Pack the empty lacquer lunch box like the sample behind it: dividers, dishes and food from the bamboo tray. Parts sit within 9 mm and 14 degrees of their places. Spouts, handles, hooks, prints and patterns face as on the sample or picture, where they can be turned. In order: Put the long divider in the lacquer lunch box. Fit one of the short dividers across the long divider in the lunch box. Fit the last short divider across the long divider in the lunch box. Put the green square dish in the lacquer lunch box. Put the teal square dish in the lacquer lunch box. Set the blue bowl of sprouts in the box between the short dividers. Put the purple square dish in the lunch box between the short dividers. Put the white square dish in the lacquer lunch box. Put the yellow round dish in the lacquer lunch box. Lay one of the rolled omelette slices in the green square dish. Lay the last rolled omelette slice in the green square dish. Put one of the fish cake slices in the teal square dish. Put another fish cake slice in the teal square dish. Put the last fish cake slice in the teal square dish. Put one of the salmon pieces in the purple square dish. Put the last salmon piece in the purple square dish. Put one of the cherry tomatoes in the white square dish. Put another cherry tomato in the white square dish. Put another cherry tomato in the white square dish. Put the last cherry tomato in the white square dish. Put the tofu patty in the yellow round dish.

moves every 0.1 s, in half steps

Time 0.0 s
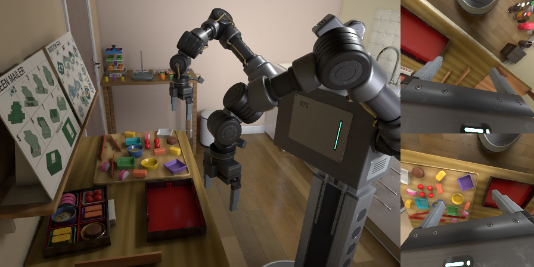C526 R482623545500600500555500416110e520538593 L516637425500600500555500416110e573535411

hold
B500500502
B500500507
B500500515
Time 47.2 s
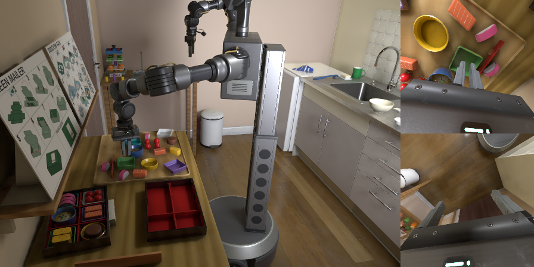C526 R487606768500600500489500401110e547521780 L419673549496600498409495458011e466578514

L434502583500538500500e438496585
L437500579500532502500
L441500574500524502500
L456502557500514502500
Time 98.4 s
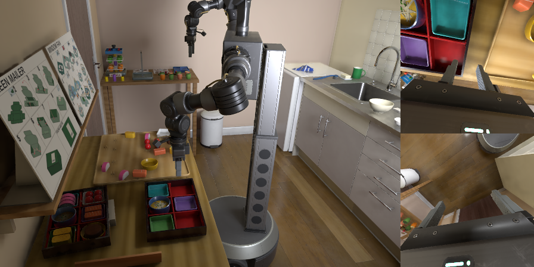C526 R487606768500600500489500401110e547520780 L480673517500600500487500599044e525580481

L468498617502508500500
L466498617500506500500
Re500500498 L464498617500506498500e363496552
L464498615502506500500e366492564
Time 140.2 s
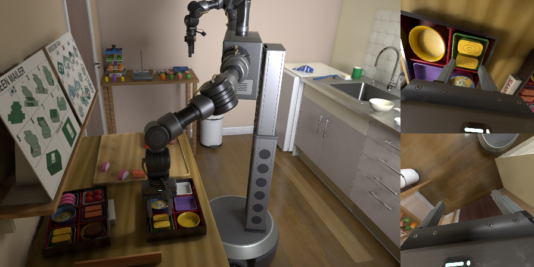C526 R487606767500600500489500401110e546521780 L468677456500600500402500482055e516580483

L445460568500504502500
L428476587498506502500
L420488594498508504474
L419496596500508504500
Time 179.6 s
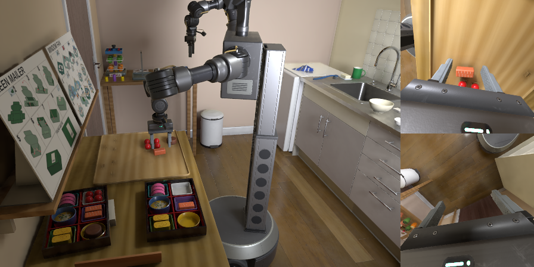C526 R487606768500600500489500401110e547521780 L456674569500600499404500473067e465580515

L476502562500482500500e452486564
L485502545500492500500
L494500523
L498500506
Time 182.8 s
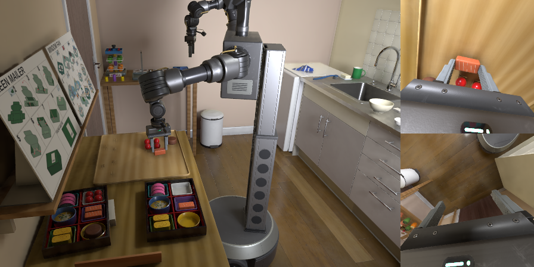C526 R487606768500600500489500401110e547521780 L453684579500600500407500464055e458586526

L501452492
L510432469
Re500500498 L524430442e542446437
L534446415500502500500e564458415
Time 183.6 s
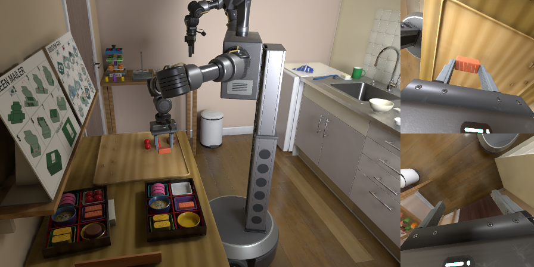C526 R487606767500600500489500401110e547521780 L463668552499600500405500468055e481576500

L540498391500506498500
L543498393500508500500
L542500391498508500500
L540502391498506500500
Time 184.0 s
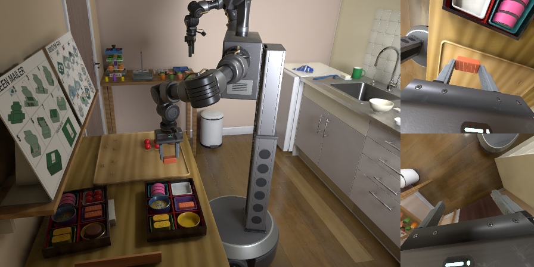C526 R487606768500600500489500401110e547521780 L471668530500600500404500473055e506577486

L541502393498506500500
L541502393500506500500
L540504391500508500500
L541506393500508500500
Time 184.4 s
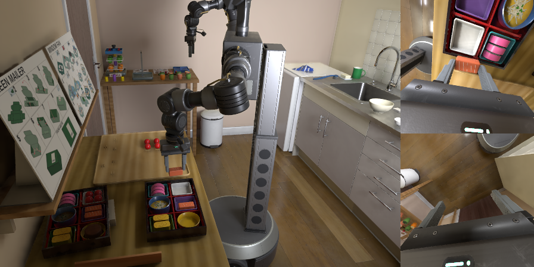C526 R487606768500600500489500401110e547521780 L479669508500600501403500477055e528580480

L541506393498508500500
L539506401e562490498
L532506414498504500500e544482499
L523504432
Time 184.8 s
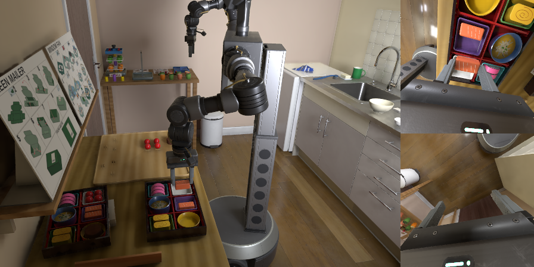C526 R487606768500600500489500401110e547520780 L487670488500600500402500481055e542578480

L515502457
L507500479
hold
L500500500
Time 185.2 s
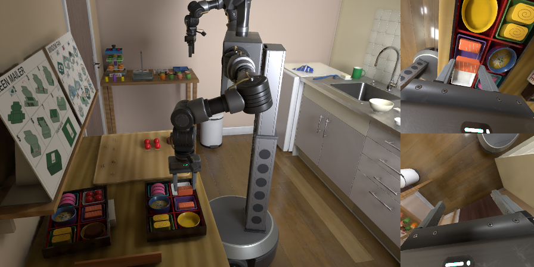C526 R487606768500600500489500401110e547521780 L489670482500600500402500481055e544578480

hold
hold
L500516500
L502532498500502500500
L502542498
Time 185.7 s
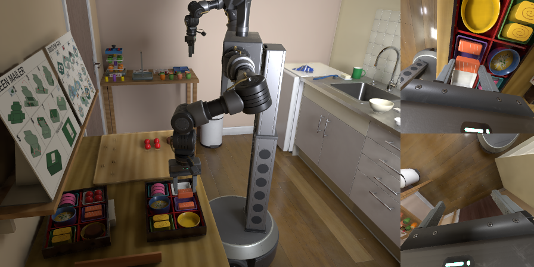C526 R487606768500600500489500401110e547521780 L489675481500600500402500482055e543578480

L500542500
L500536500
L500526500
L500516500
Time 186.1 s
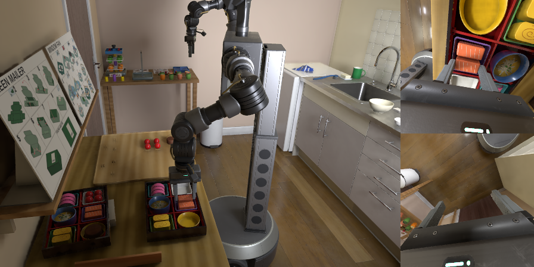C526 R487606768500600500489500401110e547521780 L489681481500600500402500482055e540578480

L500512502
hold
L500502500500500500504
hold
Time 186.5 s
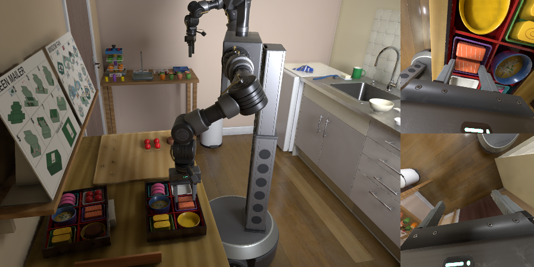C526 R487606768500600500489500401110e547521780 L489683481500600500402500482055e539579480

hold
L500500500
hold
hold
L498478504
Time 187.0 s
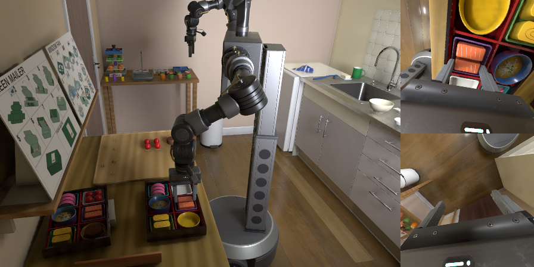C526 R487606768500600500489500401110e547521780 L489683481500600500402500482059e539579480

L495458514
L483452547
L472462580
L463476601500502500500
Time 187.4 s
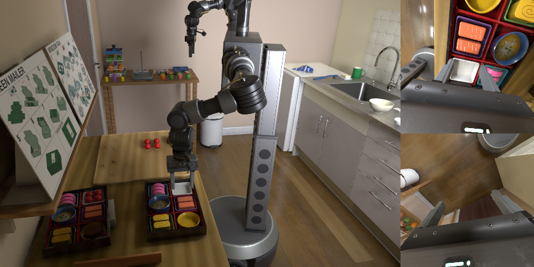C526 R488606768500600500489500401110e547521780 L485674492500600500402500482059e539578480

L459488607500504500480
L460494609502504500500
L460496609502504500500
L459496607500504500500
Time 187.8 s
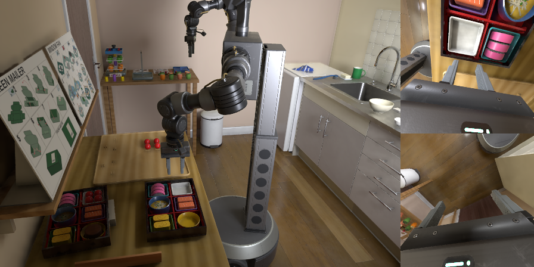C526 R487606768500600500489500401110e547521780 L477673515500600500401500485039e524579481

L460498609500506500500e391510524
L461498607e386504534
L459498607502504500500
L460500609502504500500
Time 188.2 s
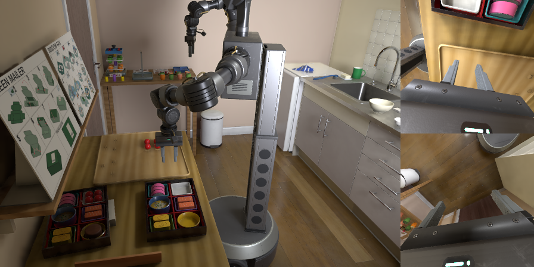C526 R487606768500600500489500401110e547521780 L469672536500600500401500488039e501581488

L461502607500504500500
L462502609500504500500e379496577
L460502609500504500500e384488584
L459502607502504500500e394480592
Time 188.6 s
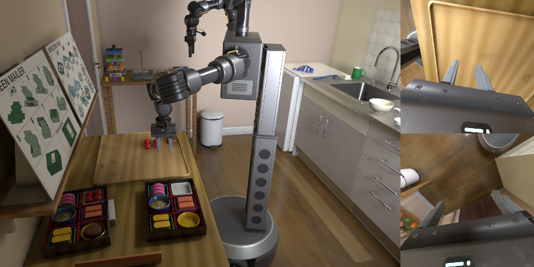C526 R487606768500600500489500401110e547521780 L461673559500600499400500491039e477581503

L461502607502504500500e405484597
L461502605500504500500e413492602
L461504605500504500500e423500604
L465504597500504500500
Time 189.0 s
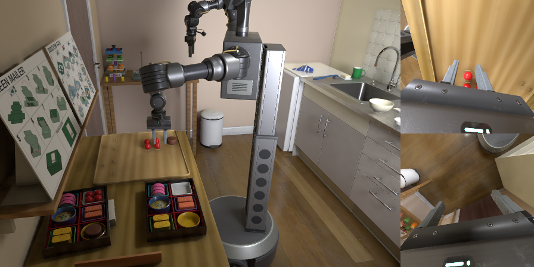C526 R487607768500600500489500401110e547521780 L454673577500600499400500493039e459579523

L468502586
L477502566
L485502543
L493502521
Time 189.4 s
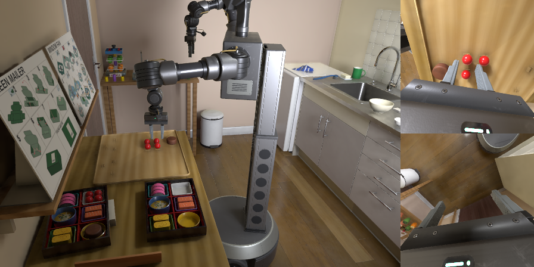C526 R487606768500600500489500401110e547521780 L449674592500600499400500494039e452580537

hold
L500500500
hold
hold
hold
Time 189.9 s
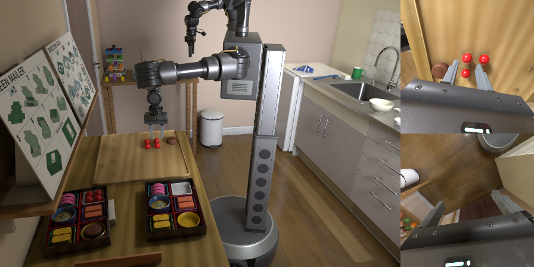C526 R487606768500600500489500401110e547521780 L449674593500600500400500494039e452580538

L500520498
L500540498
L500546498
L500536500
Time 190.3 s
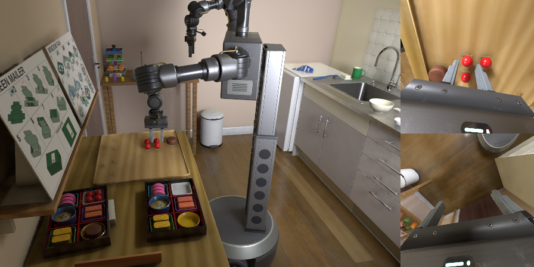C526 R487606768500600500489500401110e547521780 L449679592500600499400500494039e452584539

L500524500
L502514500
L500506500
hold
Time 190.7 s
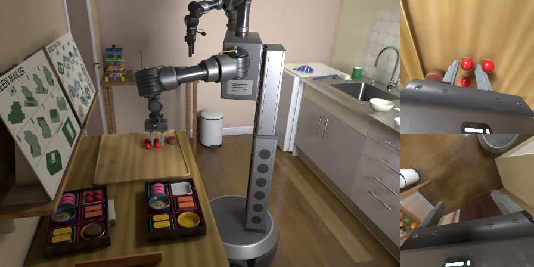C526 R487606768500600500489500401110e547521780 L449684592500600499400500494039e452587539

hold
L500500500502502500497
L500500500502502500496
L500500500500500500500
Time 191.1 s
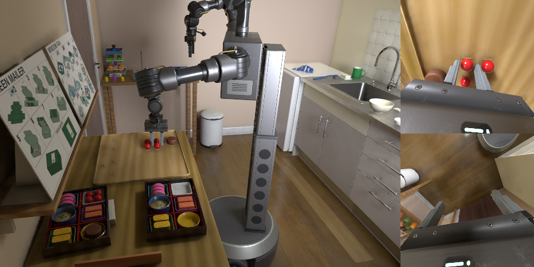C526 R487606768500600500489500401110e547521780 L449684592500600500400500495035e452587538

L500500500500498500497
hold
L500500500500500500497
hold
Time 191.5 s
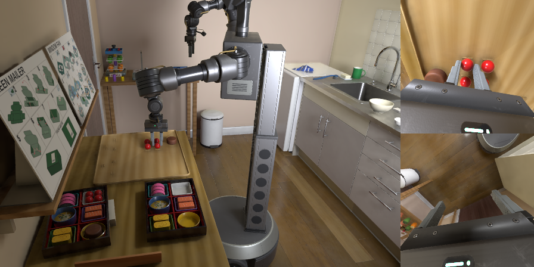C526 R487606768500600500489500401110e547521780 L449684592500600500400500495030e452587538

L500500500500500500497
L500500500500500500500
hold
hold
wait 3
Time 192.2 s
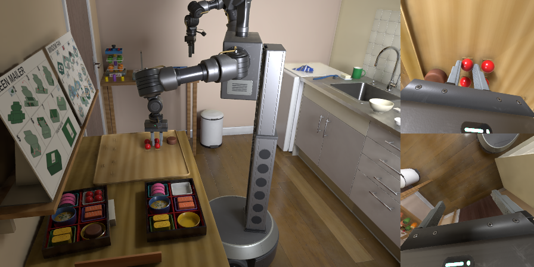C526 R487606768500600500489500401110e547521780 L449684592500600500400500495028e452587539

L502476498
L505450492e501458490
L516432465
L530434436
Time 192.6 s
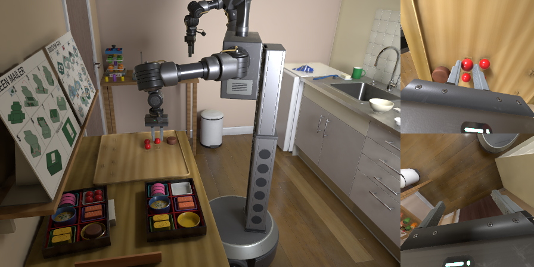C526 R487607768500600500489500401110e547521780 L451674588500600500400500495028e453581535

L542452409500498500500
L547474394500496500500
L546492388500494498500
L544496387500494498500
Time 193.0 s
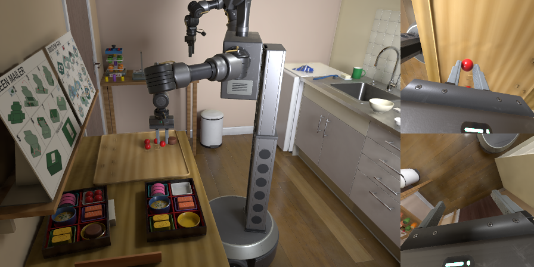C526 R487606768500600500489500401110e547521780 L459669570500600500400500492028e466576515

L540498387500494500500
L538498387498494500500e608498408
L538498385498494500500e614498416
L536498385e619500427
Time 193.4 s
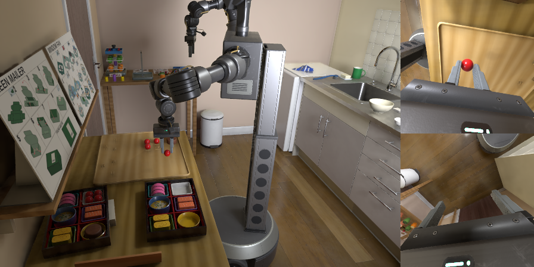C526 R487606768500600500489500401110e547521780 L467669544500600500401500488028e487576495

L538500385500494500500
L542502387500494500500
L548504390500494500500
L553504398498496500500
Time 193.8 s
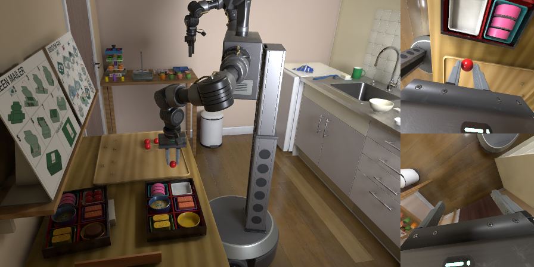C526 R487606768500600500489500401110e547521780 L476669521500600501401500484028e514578483

L560506408498496500500
L559506422500496500500
L548506444
L536504465
